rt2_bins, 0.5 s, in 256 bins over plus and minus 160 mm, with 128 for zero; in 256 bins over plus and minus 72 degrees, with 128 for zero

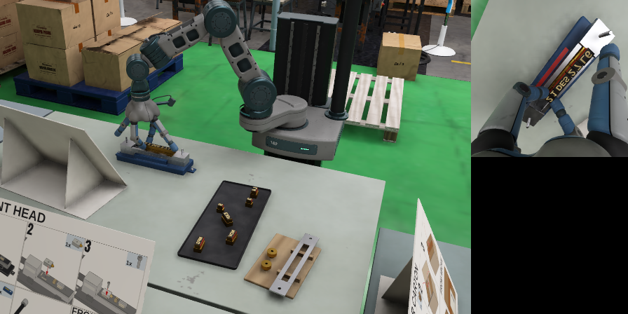R 384 -403 918, 0 4 -100, 99 -17 -1, 10, tips 0 -14 156, 116 0 145, 0 15 156, -117 0 144. Base. Camera 1657 306 1703, -83 -26 -50, -32 95 4

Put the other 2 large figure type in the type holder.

0 128 128 128 128 128 128 211 128 114 132 131 128 126 128 146 134 126 128 127 128 128 128
